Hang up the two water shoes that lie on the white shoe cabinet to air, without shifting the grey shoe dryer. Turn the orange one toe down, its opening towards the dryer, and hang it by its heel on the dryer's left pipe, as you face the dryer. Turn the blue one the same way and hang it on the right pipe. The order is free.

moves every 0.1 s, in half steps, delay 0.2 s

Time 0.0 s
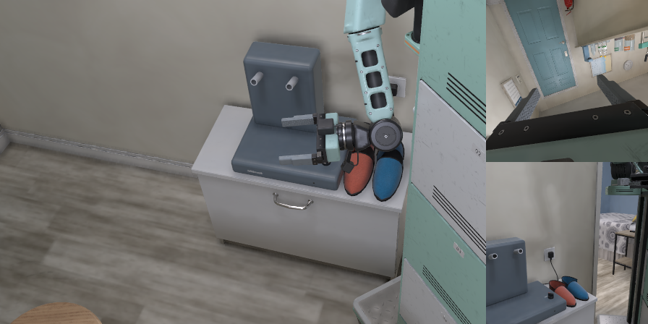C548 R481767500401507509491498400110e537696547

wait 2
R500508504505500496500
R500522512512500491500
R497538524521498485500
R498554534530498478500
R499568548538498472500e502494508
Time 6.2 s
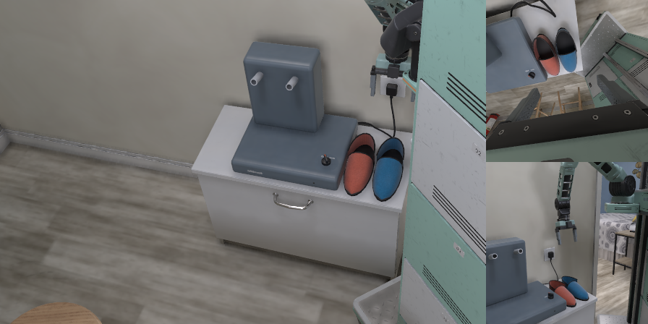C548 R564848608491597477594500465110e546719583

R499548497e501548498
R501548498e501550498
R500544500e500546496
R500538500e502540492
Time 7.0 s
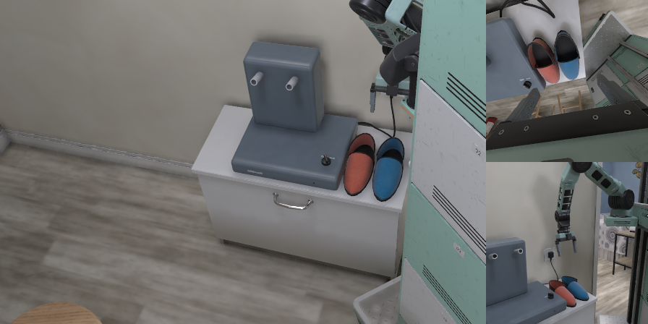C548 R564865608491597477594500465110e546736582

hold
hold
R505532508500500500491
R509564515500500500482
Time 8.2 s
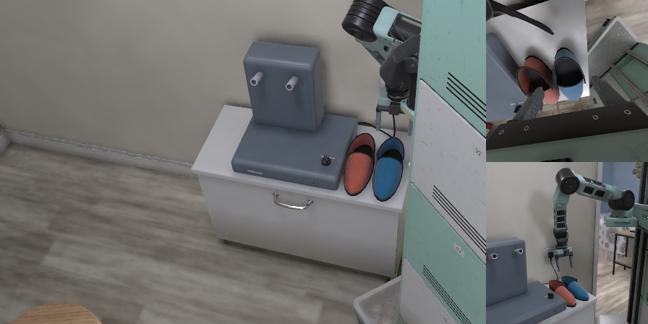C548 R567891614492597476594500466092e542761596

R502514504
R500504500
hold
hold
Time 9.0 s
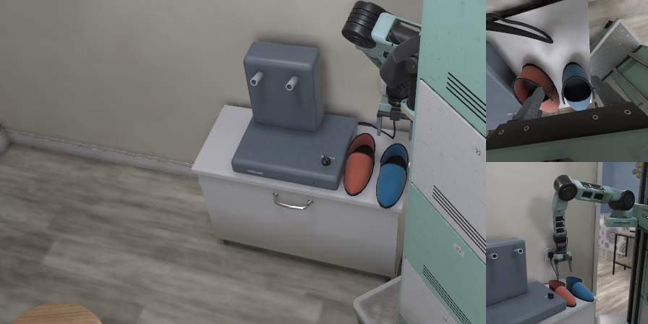C548 R568899616492597476594500466092e542768600

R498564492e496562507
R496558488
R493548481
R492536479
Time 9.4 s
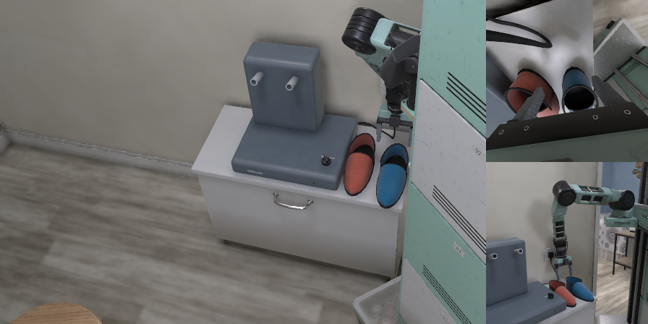C548 R568908615492597476594500466092e542775601

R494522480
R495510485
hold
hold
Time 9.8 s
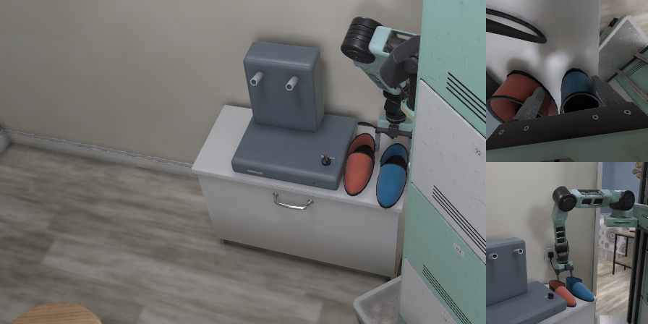C548 R567914612492597476594500466092e541782600

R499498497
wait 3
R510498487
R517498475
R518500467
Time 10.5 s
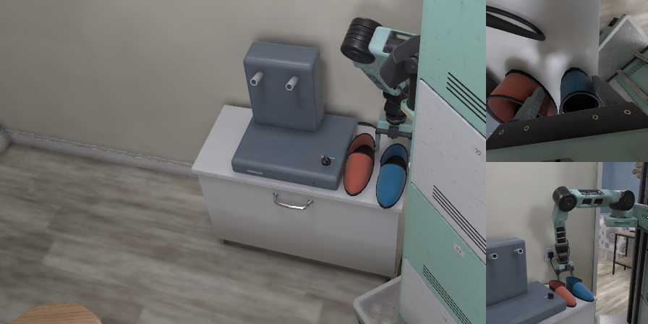C548 R567914611492597476594500466092e541782600

R509500466
R502500473500502500500
R500498481
R499498490
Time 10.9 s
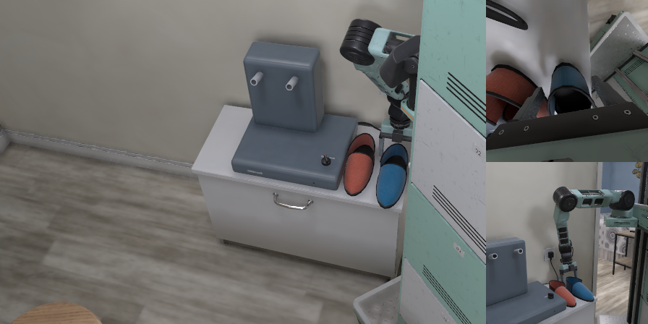C548 R569914605491597476594500466092e540782599

hold
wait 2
R501498498500500500466
Re495502492
hold
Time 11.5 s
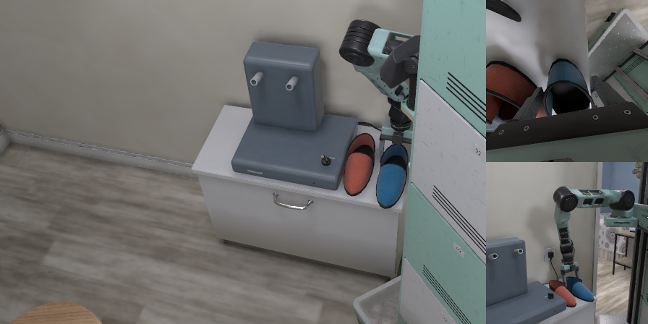C548 R569914604491597476594500465092e539782598

hold
hold
hold
hold
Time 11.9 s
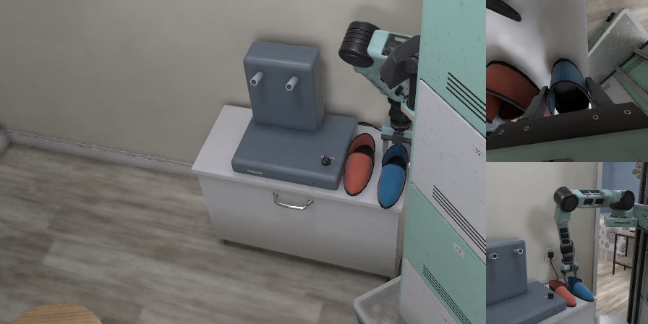C548 R569914604491597476594500465066e539782597

R500500500
hold
hold
R499472497
R498444492
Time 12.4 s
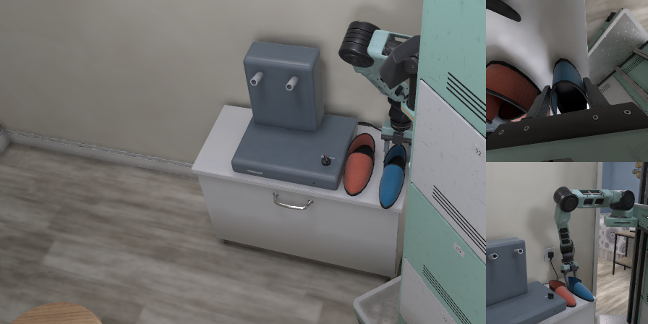C548 R569914604491597476594500465060e539782597

R495424485499500502500
R492422479497500501500
R491420476e501422475
R489418472497500501500e503420469
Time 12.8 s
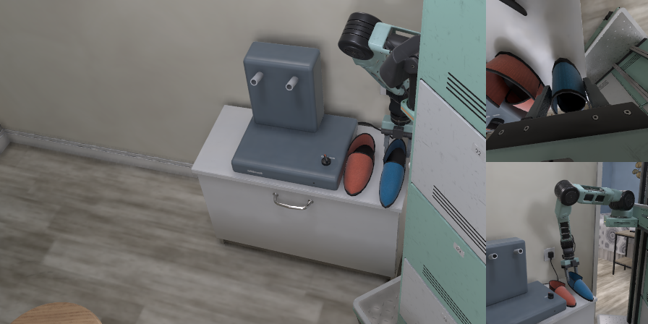C548 R568904602491597476594500465060e539774595

R489416468e508416467
R486412466496498502500e511410462
R482404464501486505500
R477402465505472510500
